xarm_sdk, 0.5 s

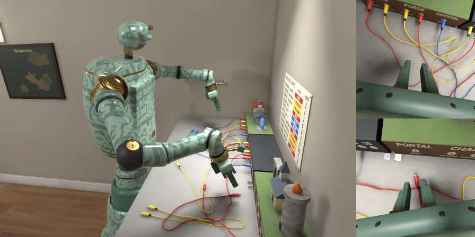R 550 -266 72, 41 12 -91, 31 -95 1, 21. L 469 328 168, 34 -1 -94, -2 -100 0, 21. Base. Camera 518 -1057 641, -20 91 -36, 98 20 -5
right.set_servo_cartesian([550.0, -265.5, 72.5, 179.4, -25.1, 18.0])
right.set_gripper_position(164)
left.set_servo_cartesian([468.7, 327.9, 167.7, 179.9, -19.8, -0.9])
left.set_gripper_position(164)
base.move(0.0, 0.0, 0.0)

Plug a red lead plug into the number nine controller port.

right.set_servo_cartesian([554.1, -265.0, 24.8, 179.8, -25.0, 17.0])
left.set_servo_cartesian([468.7, 328.1, 167.7, 179.9, -19.8, -0.9])
base.move(0.0, 0.1, 0.0)
